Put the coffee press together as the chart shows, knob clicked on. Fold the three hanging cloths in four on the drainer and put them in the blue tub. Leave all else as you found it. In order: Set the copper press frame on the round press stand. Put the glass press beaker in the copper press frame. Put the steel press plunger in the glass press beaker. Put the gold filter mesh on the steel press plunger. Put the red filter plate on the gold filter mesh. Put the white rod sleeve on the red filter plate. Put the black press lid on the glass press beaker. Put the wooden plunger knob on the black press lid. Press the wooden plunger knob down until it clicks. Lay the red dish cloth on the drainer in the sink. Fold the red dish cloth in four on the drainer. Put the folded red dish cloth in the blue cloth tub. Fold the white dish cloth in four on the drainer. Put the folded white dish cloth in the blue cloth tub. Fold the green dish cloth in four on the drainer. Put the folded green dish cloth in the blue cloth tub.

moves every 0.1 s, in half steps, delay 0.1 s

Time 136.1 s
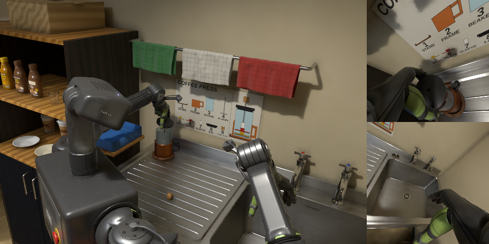C524 R563637428499600500582501558096t515488623i521606624m504606625r487607622l472604602e553626347 L481661615500600500483500401077t514498624i524404625m506409625r490457556l478458551e419631544

L499498497499500497500
L499498497495500496500
L496498499495500496500
L498498499495500496500
L496498499495500496500
L499496497495500496500
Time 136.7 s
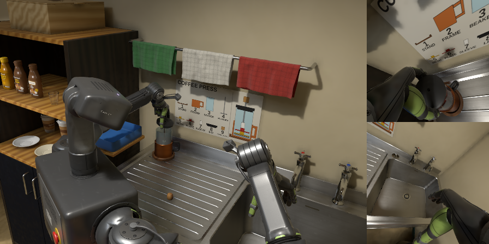C524 R563637428499600500582501558096t515488623i521606624m504606625r487607622l472604602e553626347 L481661615503600495483496402077t514498624i524404625m506409625r490457556l478458551e419631544

L496498499495500496500
L496498499495500496500
L496498499494500498500
L499496497495500496500
L499498497495500496500
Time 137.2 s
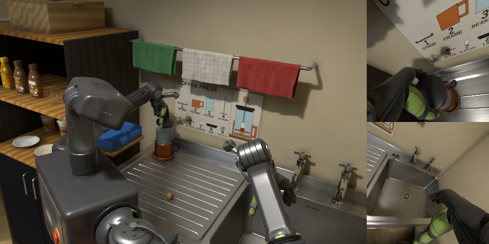C524 R563637428499600500582501558096t515488623i521606624m504606625r487607622l472604602e553626347 L480661615506599490483491402077t514498624i524404625m506409625r490457556l478458551e420631544

L496500499495500496500
L498502499
L496508499498500499500
L497512497t503481501i497515502m501503500
L499514497
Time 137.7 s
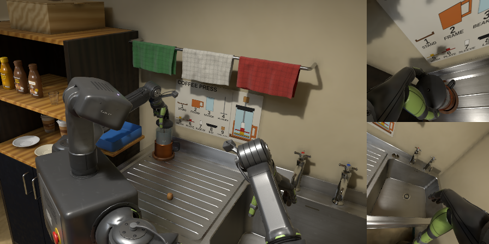C524 R563637428499600500582501558096t515488623i521606624m504606625r487607622l472604602e553626347 L480663616509599487482489402077t514498624i524404625m506409625r490457556l478458551e420631544

L499514497
L497512497
L497508497
hold
hold
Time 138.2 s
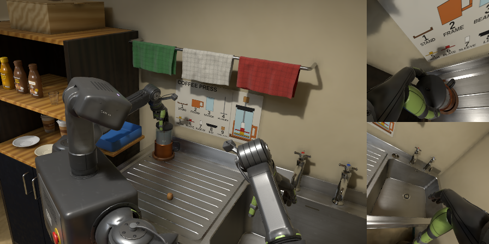C524 R563637428499600500582501558096t515488623i521606624m504606625r487607622l472604602e553626347 L480666616509599488482490402077t516498625i523403625m506409625r490457556l478458551e419633544

L500500496t501486500i499512501m500503500
L500494496t500495500i500504501m500501500
Lt500501500i500499500m500499500
L497494497t500503500i500497500m500496500
Lt500504500i499496500m500494500
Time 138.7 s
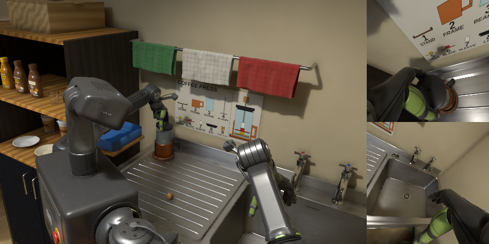C524 R563637428499600500582501558096t515488623i521606624m504606625r487607622l472604602e553626347 L480665616509599487482489402082t515501625i524401625m506407625r490457556l478458551e420632544

Lt500511499i500493499m500486500r500500503l501502502
Li500495499r500501504l501503503
Lm500492500r500502507l500502506
Lm500498500r500501504
Lr500500503l500500503
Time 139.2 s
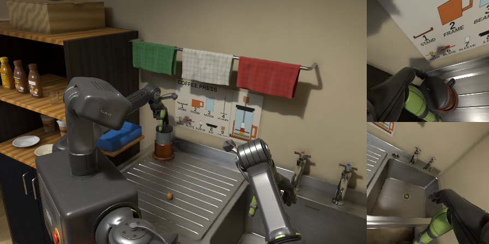C524 R563637428499600500582501558096t515488623i521606624m504606625r487607622l472604602e553626347 L480665616509599487482489402096t515512623i523394624m506393625r490459562l479461556e420632544

Lr500500502l501500502
Lr500500502
Lr500500502l500500502
Ll500500501
Lr500501501
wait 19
L501482496504500501500
L503464497507500505500
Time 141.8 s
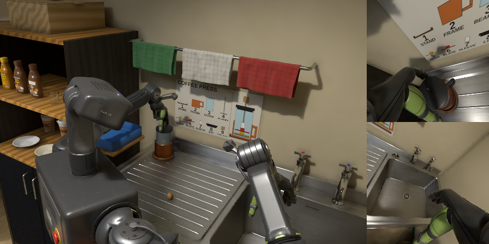C524 R563637428499600500582501558096t515488623i521606624m504606625r487607622l472604602e553626347 L480665616509599487483489402096t515512623i523394624m506393625r490460566l479461560e420632544

L503452497510500506500
L506448496514502508500
L504448495513502510500
Re499500502 L504454495512500509500e511476500
L501472496
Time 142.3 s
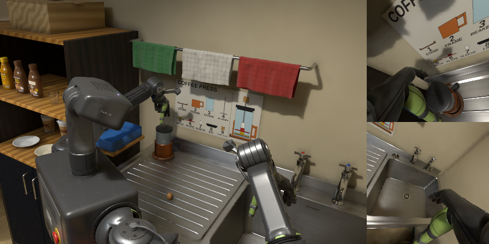C524 R563637428499600500582501558096t515488623i521606624m504606625r487607622l472604602e553626347 L481652616502600498482498402096t515512623i523394624m506393625r490460566l479461560e422627544

L499488497504500501500
hold
L497498497500500500500
hold
L499498497
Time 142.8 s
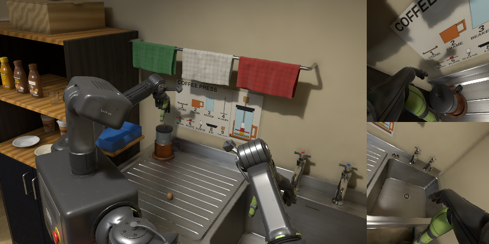C524 R563637428499600500582501558096t515488623i521606624m504606625r487607622l472604602e553626347 L481650616500600500482500402096t515512623i523394624m506393625r490460566l479461560e422626544

hold
L500498494t500490502i500508502m500506500
L502498477500502500500t500484501i500516501m500512500
L503498458500506500500t500486501i500514501m500512500
L504496439500508500500t500490500i500510500m500512500
L505498427500508500500t500488500i500511500m500512500
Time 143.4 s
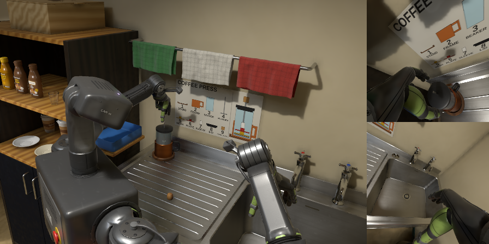C524 R563637428499600500582501558096t515488623i521606624m504606625r487607622l472604602e553626347 L482650610500600500479500402074t515496625i523410626m506406625r490460566l479461560e416628544

L509500417500510500500t500488500i500510500m500512500
L512504408498512499500t500496500i500509500m500512500
L511508406498516499500t500498500m501505500
L511510406497522501500t500498500m501504500
L511512406497522501500m500502500e477504498
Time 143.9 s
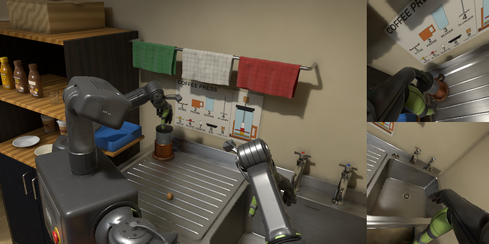C524 R563637428499600500582501558096t515488623i521606624m504606625r487607622l472604602e553626347 L485652587500600501468501405048t515486625i523423626m506422626r490460566l479461560e407631544

L513516406498522499500i500502499m500503499e477498498
L513516406498522499500t500493499i500504499m500505499r500500498l500500498e484500498
L513514406500522500500t500499500i501500500m500499500r499500500l501500500e496506499
L513516406499522502500m500498501r500500501l500500501e500508500
L512516408498520499500i500498500l500500501
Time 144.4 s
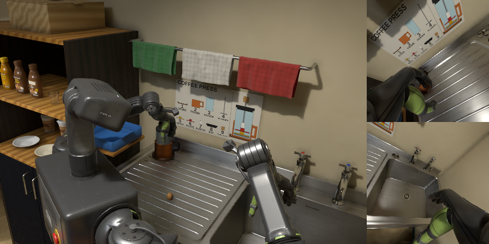C524 R563637428499600500582501558096t515488623i521606624m504606625r487607622l472604602e554626348 L488656564500600501450501413040t515480624i524426625m506426625r490460565l479461559e403632543

L512518408498520499500t500501500
L511518406498522499500
L512520408497522501500
L512528414499522502500
L509548426500518500500
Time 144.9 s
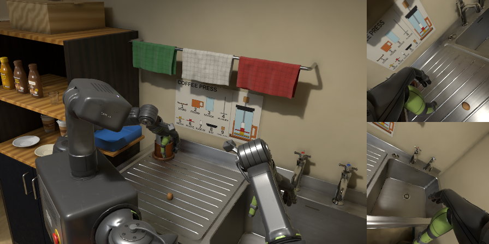C524 R563637428499600500582501558096t515488623i521606624m504606625r487607622l472604602e554626348 L492663536500600500433500426044t515483625i524424625m507423626r490460566l479461560e407635543

L506566440498514499500
L503576465
L501580486
L498574495e491522495
L496564499
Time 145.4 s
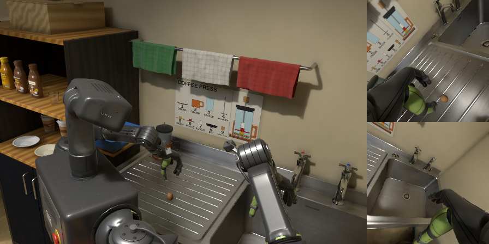C524 R563637428499600500582501558096t515488623i521606624m504606625r487607622l472604602e553626348 L494682525500600499427499432044t515483625i524424625m506423626r490460566l479461560e407642542

L498550499
L499536497
L498518499
L498504499
hold
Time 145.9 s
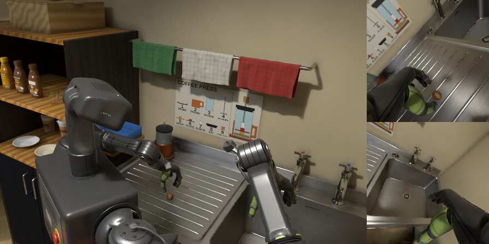C524 R563637428499600500582501558096t515488623i521606624m504606625r487607622l472604602e553626348 L494693525500600499427500432044t515483625i524424625m506423626r490460566l479461560e406645541

hold
hold
hold
L497498501
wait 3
L500510500t500496499i500501500m500502499
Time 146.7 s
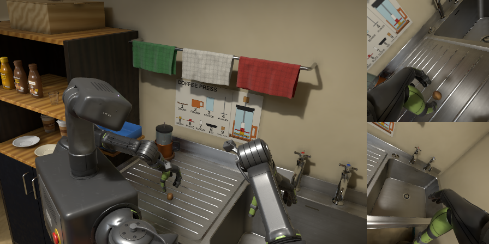C524 R563637428499600500582501558096t515488623i521606624m504606625r487607622l472604602e553626348 L494693526500600499427500432044t515483625i524424625m506423626r490460566l479461560e406645541

L500522500t500490499i500504500m500505499r500500498l500500498
L498526499t500496499i500501500m500502499r500500499l501500500
L497524501503500499500t501491499i500505500m500505499r500500498l500499499
L498524499t500504501i500500501m500500501r500500501l500500501
L498524499m500499501
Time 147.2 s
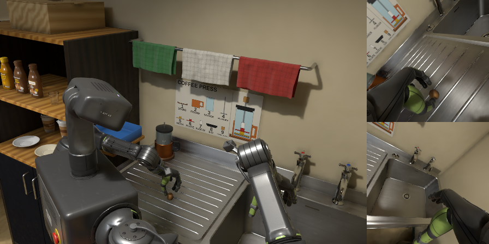C524 R563637428499600500582501558096t515488623i521606624m504606625r487607622l472604602e553626348 L494700526500600500427500432031t516474624i524428625m506428625r490460565l479461559e406648541

L498522499i500499500
L498516499
L498508499
hold
hold
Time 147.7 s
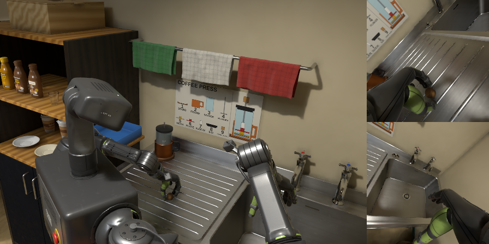C524 R563637428499600500582501558096t515488623i521606624m504606625r487607622l472604602e553626348 L494704526500600501427501432038t515480625i524427625m506427625r490460566l478461560e405650540

Lt500493500i500505500m500505500
hold
Lt500494500i500505500m500505500
Lt500495500i500505500m500505500
Lt500495500i500505500m500505500
Lt500495500i500506500m500505500
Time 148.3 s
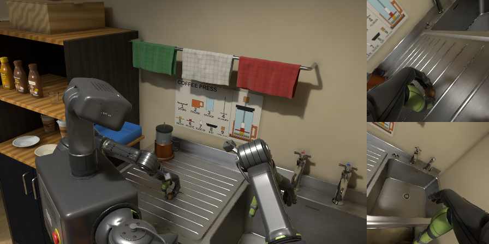C524 R563637428499600500582501558096t515488623i521606624m504606625r487607622l472604602e553626348 L494704526500600501427501432022t515471625i524434626m506434626r490460566l478461560e405650540

Lt500495498i500503499m500502499
Lt501484495i499507498m499507497r500499498l500499498
Lt503474490i498511496m499511495r500500497l501500497
Lt503472489i498513495m499513494r500500497l501499497
Li498515495m500514494r500500497l501499497
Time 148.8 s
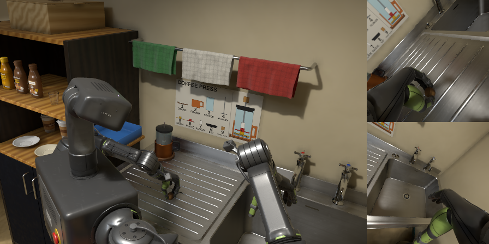C524 R563637428499600500582501558096t515488623i521606624m504606625r487607622l472604602e553626348 L494704526500600501427501432018t515468624i524436625m506435625r490460564l479461557e405650540

Lr500500497
Lr500500497l500500498
Li497514495r500500497l500500498
hold
L498494499r499499497l500499498
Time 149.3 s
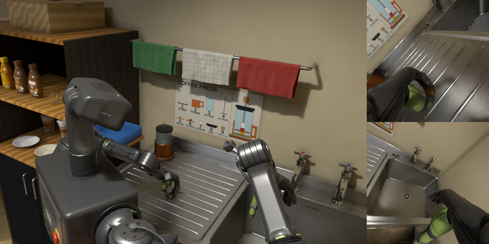C524 R563637428499600500582501558096t515488623i521606624m504606625r487607622l472604602e553626348 L494704526500600501427501432017t515468624i524437625m506436625r491460559l479460553e405650540

L498480499
L498464499
L498450499r500499499l500499499
L499440497e506476507
L499434497e505472508
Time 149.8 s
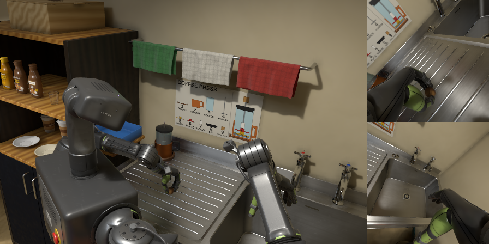C524 R563637428499600500582501558096t515488623i521606624m504606625r487607622l472604602e553626348 L494693526501600501427501432017t515468624i524437625m506436625r490458556l478458551e406646541

L497426501r500498499e506472507
L496420509e502472505
L496416520500498500500e502468505
L493422540500492500500e494468504
L489432556499484502500
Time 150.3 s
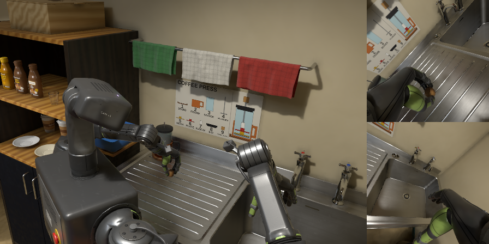C524 R563637428499600500582501558096t515488623i521606624m504606625r487607622l472604602e553626348 L493674529501600501428501431017t515468624i524437625m506436625r490457556l478458551e406639543

L488446570500480500500
L488458579500480500500
L487464583500480500500
L487466583500480500500
L485466582500480500500
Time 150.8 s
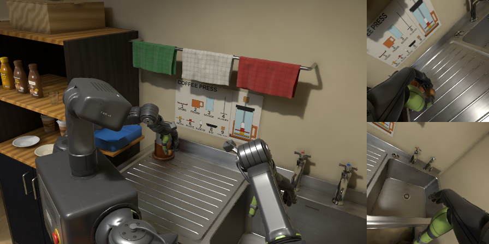C524 R563637428499600500582501558096t515488623i521606624m504606625r487607622l472604602e553626348 L490662550500600500442500419017t515468624i524437625m506436625r490457556l478458551e403634543

L485466582502482501500
L487464583503482499500
L488464581501480498500
L488464581500480500500
L487466583502480501500e520484504
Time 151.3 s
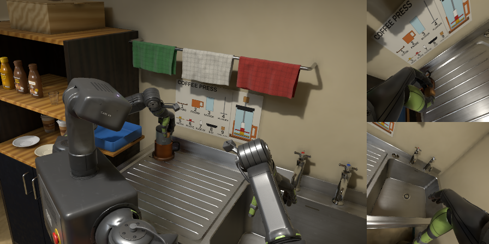C524 R563637428499600500582501558096t515488623i521606624m504606625r487607622l472604602e553626348 L486652576500600499459499409017t515468624i524437625m506436625r490457556l478458551e406631543

L487470583502480501500
L485472582502480501500
L487480583503482499500
L488488581503486499500
L489496573502488501500
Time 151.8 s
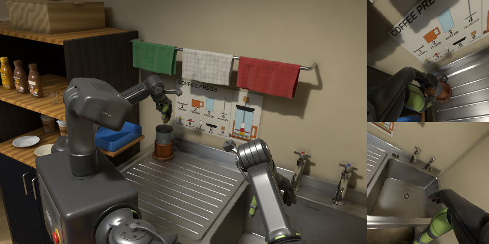C524 R563637428499600500582501558096t515488623i521606624m504606625r487607622l472604602e553626348 L483646600500600499475499403017t515468624i524437625m506436625r490457556l478458551e414627544

L490502565502490501500
L493504557503492499500
L494504547503494499500
L497512531503496499500
L498520516
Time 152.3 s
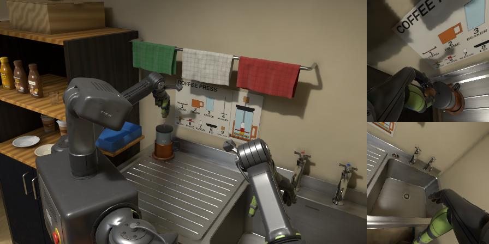C524 R563637428499600500582501558096t515488623i521606624m504606625r487607622l472604602e553626347 L481649614500600499482499402017t515468624i524437625m506436625r490457556l478458551e422626544

L498522506502498501500
L498516499
L499506497
hold
hold
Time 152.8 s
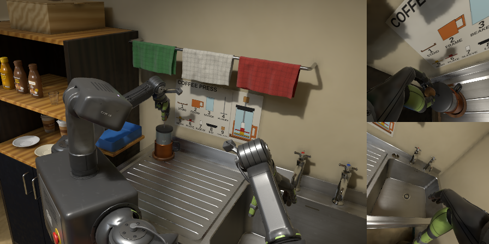C524 R563637428499600500582501558096t515488623i521606624m504606625r487607622l472604602e553626347 L481653616500600500483500402017t515468624i524437625m506436625r490457556l478458551e422628544

hold
hold
L500498496
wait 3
L499500497
L499504497
L499504497
L499504497
L499504497
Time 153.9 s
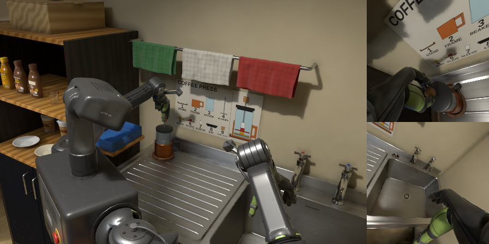C524 R563637428499600500582501558096t515488623i521606624m504606625r487607622l472604602e553626347 L481654616500600500483500401017t515468624i524437625m506436625r490457556l478458551e421628544

L500504496
L500504496
L499504497
hold
hold
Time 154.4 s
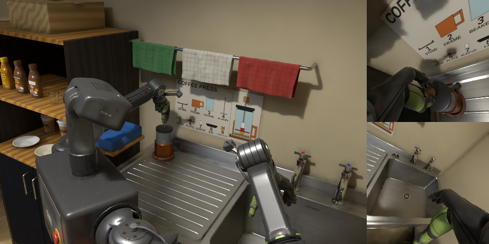C524 R563637428499600500582501558096t515488623i521606624m504606625r487607622l472604602e553626347 L481656615500600500483500402017t515468624i524437625m506436625r490457556l478458551e421629544

L497498497
hold
Lt504470487i497517493m499516492
L499498497t505466485i497519493m499518492
L499500497t505466484i496519492m499518491
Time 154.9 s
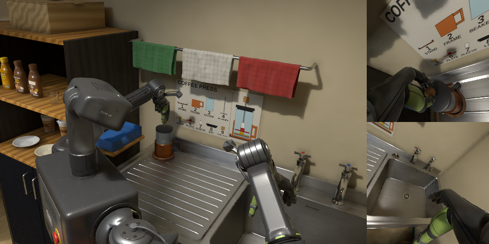C524 R563637428499600500582501558096t515488623i521606624m504606625r487607622l472604602e553626347 L481656615500600500483500401017t515469624i525437625m506436625r490457556l478458551e420629544

L499502497t505465484
L499502497m499518492
L499502497
L499502497
L499502497
